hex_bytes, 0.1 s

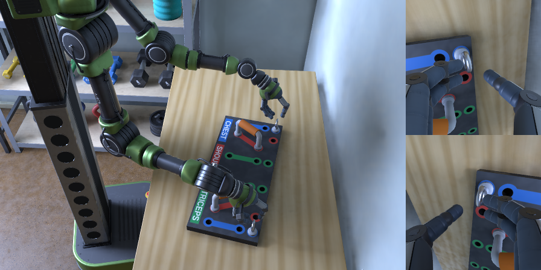R 151 1202 792, 34 94 -3, -93 34 9, 28, tips 0 -23 145, 12 22 147, -12 22 147. L 288 1204 1285, 31 94 -15, 85 -34 -41, 28, tips 0 23 145, 12 -23 147, -12 -22 147. Base. Camera 2122, -1 72 70, 100 1 0

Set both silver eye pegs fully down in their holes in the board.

8058168527FB80B7FDC628008008008008008008008008008007EC852800800800C79800800800800800800800800800800800800
